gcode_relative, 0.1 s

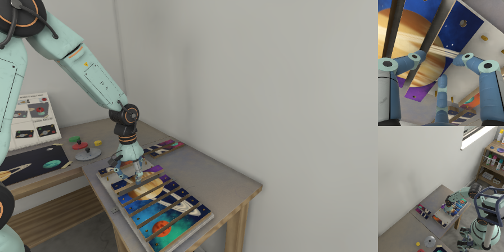R 340 -59 48, -1 -1 -100, 42 91 -1, 44, tips 0 -35 147, 22 16 145, -22 16 145. Base. Camera -109 -495 485, 85 38 -37, 41 -91 -1

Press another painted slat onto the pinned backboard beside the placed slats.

G91 G1 X0.1 Y-0.2 Z-2.6 A0.0 B0.0 C0.0 S29.1
